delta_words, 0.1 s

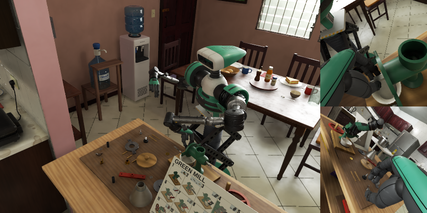R 2 826 1505, 3 87 -49, 7 -49 -87, 23, tips 15 28 124, 23 65 126, 6 66 125, -10 40 66, -22 39 59. L 196 878 1004, 14 96 -25, -81 -3 -58, 6, tips 15 -35 124, 23 -57 126, 6 -55 125, -10 -42 57, -22 -41 51. Base. Camera 1026, 2 52 85, 100 -4 0

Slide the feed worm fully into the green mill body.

R right 0 close 1t500499500i500500500m500500500r500500500l500500500 L right 0 tipaway 0 close 6t500494499i500506498m500502499r500499499l501501501 B500500500
